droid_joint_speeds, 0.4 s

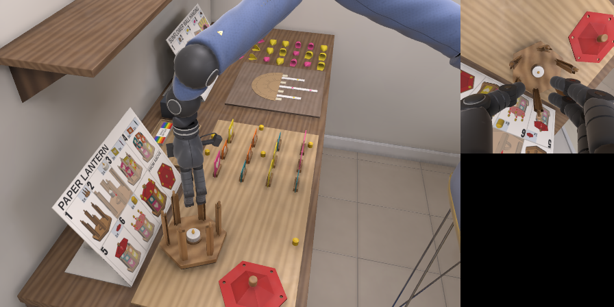R joints 110 11 -114 85 -67 24 45, 822 73 998, -4 7 -100, -50 86 8, 39, tips 0 -32 177, 15 30 178, -15 30 178. Torso joints 685. Base. Camera 550 764 1742, 18 -75 -64, -97 -25 1

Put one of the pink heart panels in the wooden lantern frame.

[0.15, 0.27, -0.27, 0.18, 0.11, 0.09, -1.06, 0.74, 0.000, 0.000, 0.000, 0.000, 0.000, 0.000, 0.000, 0.000, 0.000, -0.001, 0.000, 0.000, 0.000]
